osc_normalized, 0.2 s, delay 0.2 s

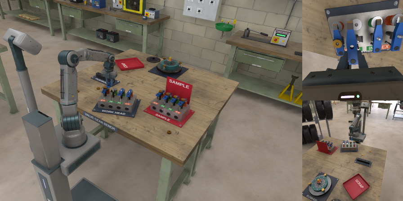R 514 81 1170, -1 0 -100, 37 -93 0, 24. Base. Camera -642 -957 2050, 73 41 -55, 53 -85 6

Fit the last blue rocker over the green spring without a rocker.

[0.003, -0.015, -0.066, 0.002, 0.001, 0.007, 0.75, 0.000, 0.000, 0.000]
